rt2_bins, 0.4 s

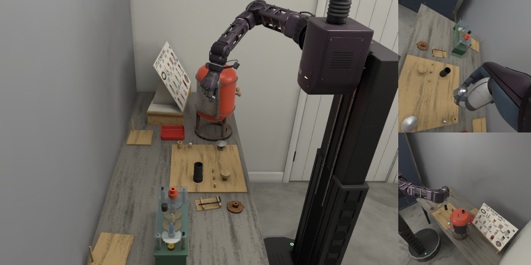R 401 -237 341, -9 -19 -98, 56 80 -20, 9, tips 13 24 104, 13 53 105, 6 37 52, -9 35 47, -19 36 43. Base. Camera 562 1074 983, -7 -85 -52, -100 7 3

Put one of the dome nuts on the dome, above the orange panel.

0 108 101 149 128 122 134 255 128 128 128 128 128 128 128 128 128 128 128 128 128 128 128 128 128 128
